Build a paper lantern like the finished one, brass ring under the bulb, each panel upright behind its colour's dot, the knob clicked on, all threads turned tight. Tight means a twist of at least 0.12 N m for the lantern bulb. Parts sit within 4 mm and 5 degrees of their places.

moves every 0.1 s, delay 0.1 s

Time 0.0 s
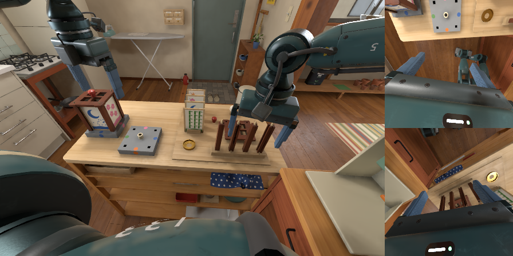C543 R542573317500600501406500535110e596501268 L439550340500600500594500465110e387506286 E521543

hold
B501501503
B504504512
B508509525
B512514539
B516518550
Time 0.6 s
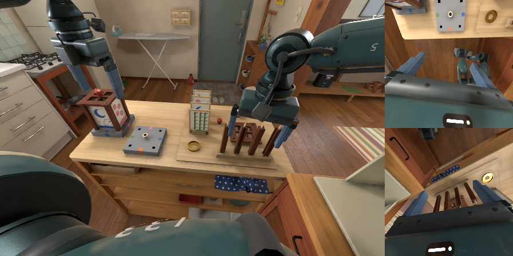C542 R541573317500600501406499535110e596501266 L439550340500600500594500465110e388506287 E521543

B519521559
B521524567
B523526574
B524528577
B524529579
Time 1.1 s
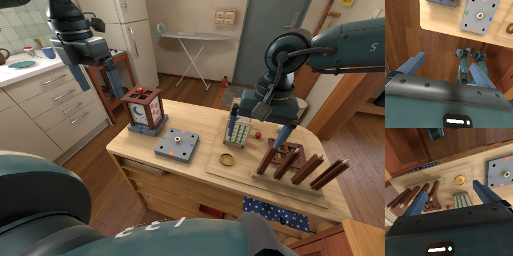C543 R542573317500600501406500535110e595501268 L439550340500600500594500465110e387506286 E521543

B524529578
B523527576
B521525570
B519523564
B517520555
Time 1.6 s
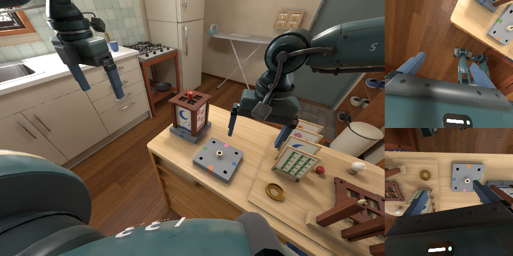C543 R542573317500600500406500535110e595501268 L439550340501600500594499465110e387506286 E521543

B514516544
B511511533
B507506520
hold
hold
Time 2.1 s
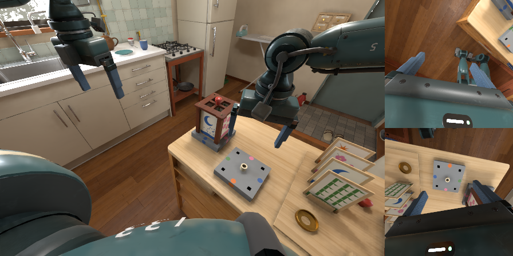C543 R542573317500600500406500535110e596500268 L439550340501600500594499465110e387506286 E521543

hold
hold
hold
E497500
E481499
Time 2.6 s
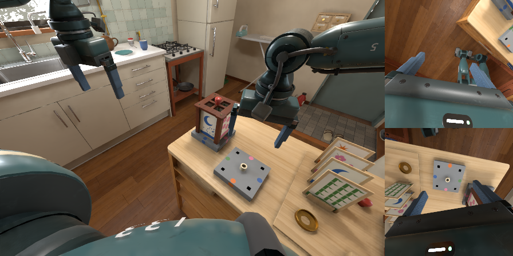C543 R541573317500600501406500535110e596500268 L439550340500600500594500466110e387506286 E521543

E452498
E417496
E387495
E367494
E362494
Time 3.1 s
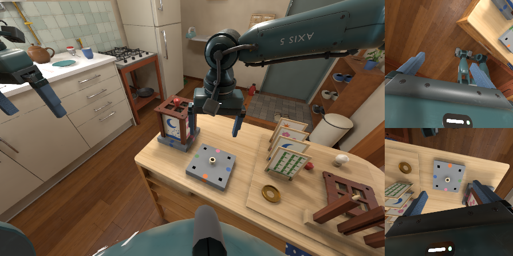C541 R501573326500600501400500493110e571501303 L399551304500600500600500507110e374507234 E496541

E370494
E393495
E428496
hold
hold
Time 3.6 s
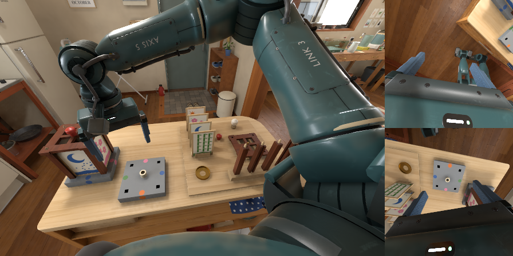C540 R453573313499600500417500444110e524501328 L375551242500600500582500557110e389507169 E466540

hold
hold
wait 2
R501500500500500500497
R505499502500501500500
R510500504500502500491
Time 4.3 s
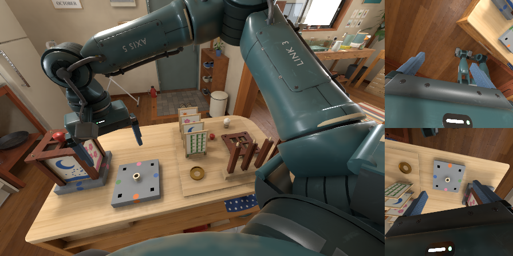C540 R452574312499600500418500442107e523501329 L375551240500600500581500558110e390507167 E465540

R521507508500503500500
R531517512500505500489
R540528516500508500500
R544535517500509500489e536510511
R545541516500510499500e535512510
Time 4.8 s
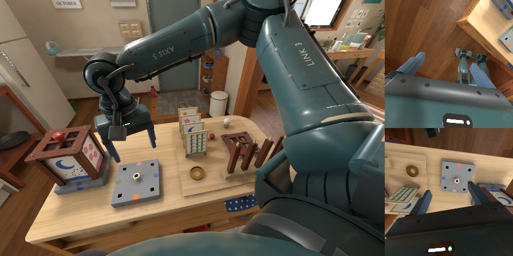C540 R466582318499600500413499451083e538505334 L375551240500600500581500558110e390507167 E465540

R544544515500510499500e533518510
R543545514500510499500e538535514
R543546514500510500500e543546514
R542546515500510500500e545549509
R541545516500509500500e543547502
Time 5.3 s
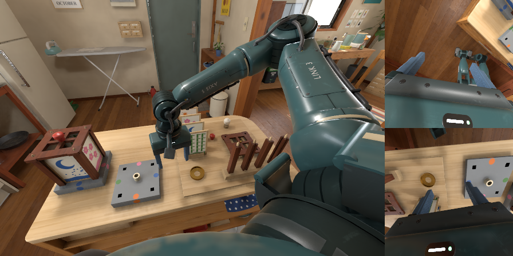C540 R487603325500600500406500466078e555518339 L375551240500600500581500558110e390507167 E465540

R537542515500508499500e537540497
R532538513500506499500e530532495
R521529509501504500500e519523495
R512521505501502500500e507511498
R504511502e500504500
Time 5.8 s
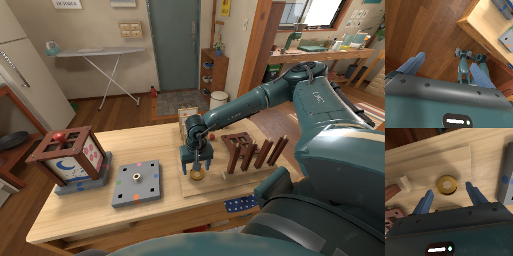C540 R505625333500600500402500479078e573538338 L375551240500600500581500558110e390507167 E465540

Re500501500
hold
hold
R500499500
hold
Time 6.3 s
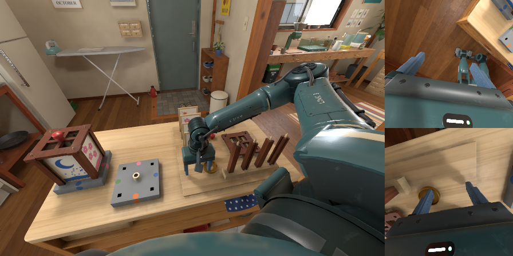C540 R506626333500600500402500479078e573538338 L375550240500600500581500558110e390507167 E465540

hold
R505491504500499500500
R511481509500498500500
R520477515499496500500
R528482518499493500500
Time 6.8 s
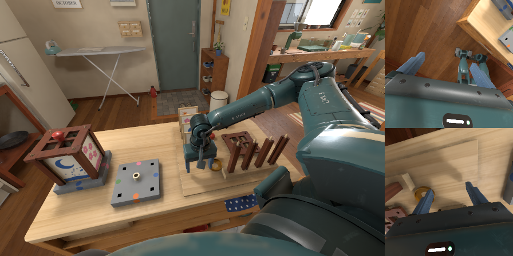C540 R509621335500600500403500477078e580536335 L375551240500600500581500558110e390507167 E465540

R533498517500492500500
R533515512500493500500
R525523508500495499500
R515520505
R507512502500499500500
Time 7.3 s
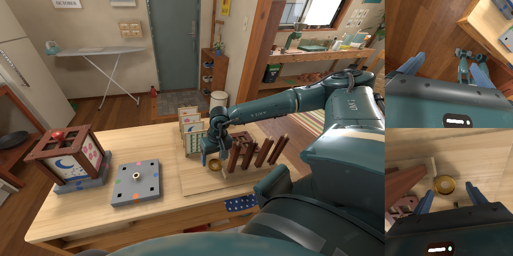C540 R523624342500600500406500466078e591540328 L375550240500600500581500558110e390507167 E465540

hold
hold
hold
R499507501500500500492
R500513501500500500477
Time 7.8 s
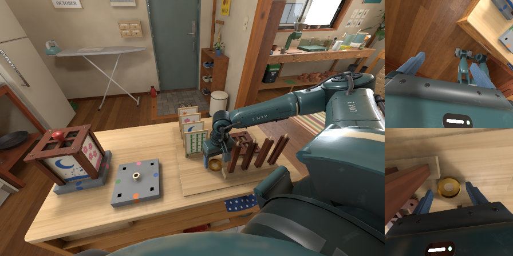C540 R525626342500600500406500465078e591540328 L375551240500600500581500558110e390507167 E465540

R500510501
hold
R500500500
hold
R500500500501500500495
hold
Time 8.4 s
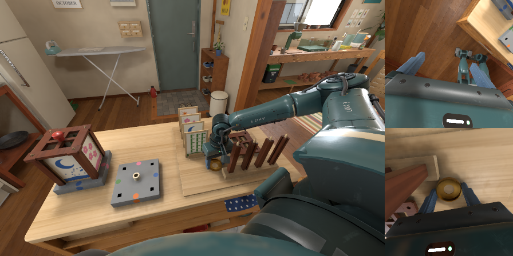C540 R525630343500600500406500465059e590541329 L375551240500600500581500558110e390507167 E465540

hold
R497490499
R492480498
R477476494500501500500
R461477490500502499500
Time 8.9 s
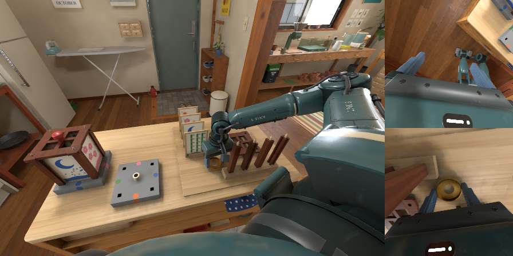C540 R523626342500600500406500465059e590540329 L375550240500600500581500558110e390507167 E465540

R448480486500503499500
R440483484500504500500
R436486483499503501500
R435488483500503501500
R435490484500503500500e435493512
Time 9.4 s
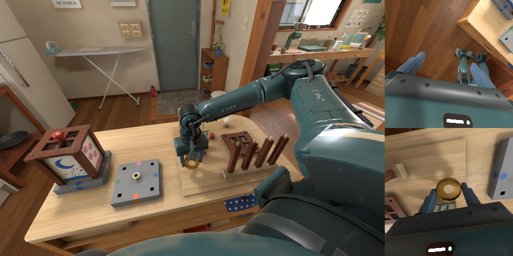C540 R496616335501600500405501470059e566536340 L375551240500600500581500558110e390507167 E465540

R435492485500504500500e433493505
R434495485500504501500
R437499486500503501500
R445504489500503501500
R456512491500503501500
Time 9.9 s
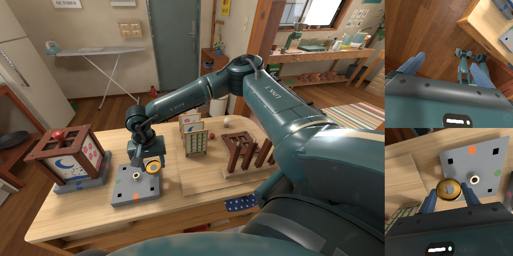C540 R459612326501600500403501477059e526536341 L375551240500600500581500558110e390507167 E465540

R471516495
R485515498
R495510500
hold
hold
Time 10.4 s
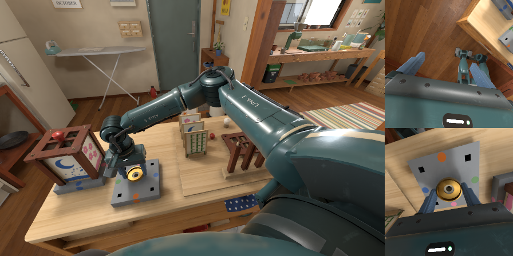C540 R448619324500600500402500479059e517540339 L375551240500600500581500558110e390507167 E465540

hold
hold
hold
R501500501
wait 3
R500501499
R500503499
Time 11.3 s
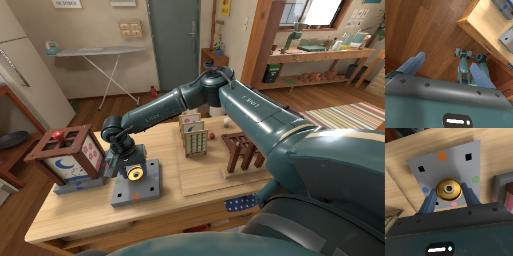C540 R448619324500600500402500479059e518540339 L375551240500600500581500558110e390507167 E465540

R500505499
R500505500500500501500
R500505500
R500505500
R500505500
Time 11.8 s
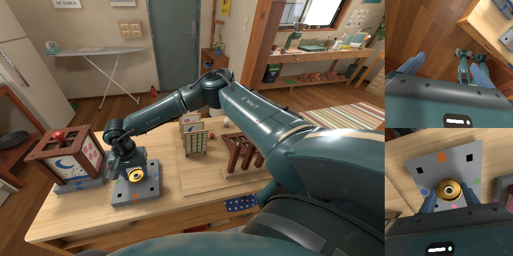C540 R448621324499600500402499479059e518541339 L375551240500600500581500558110e390507167 E465540

R500505500
R500506500
R500506500
R500504500
hold
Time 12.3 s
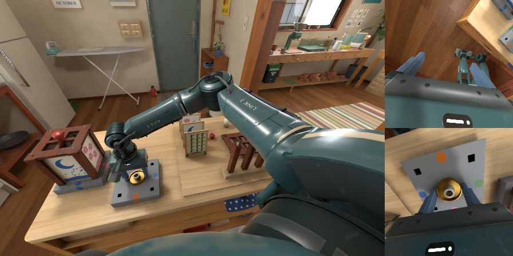C540 R448624324499600500402499479059e517543339 L375551240500600500581500558110e390507167 E465540

hold
R500500500
hold
hold
hold
R500500500500500500513
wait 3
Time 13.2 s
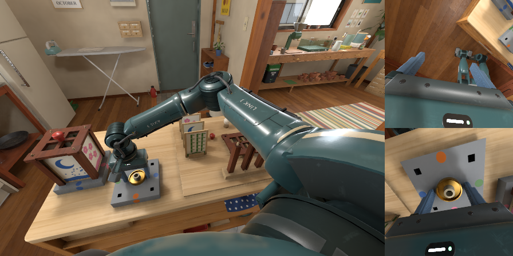C540 R448624324499600500402499479072e517543339 L375551240500600500581500558110e390507167 E465540

R500496500
R501486501
R504476507500502500500
R512470517500503500497
R521467528500505500500
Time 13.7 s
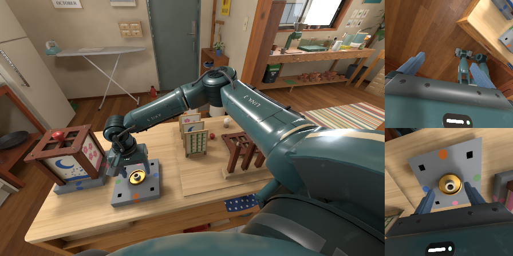C540 R450616327499600500402499481069e522539340 L375551240500600500581500558110e390507167 E465540

R527463537500506500500
R530462541500507499495
R532462543500508499500
R535466543500509500496
R539473543500510500500e537489500
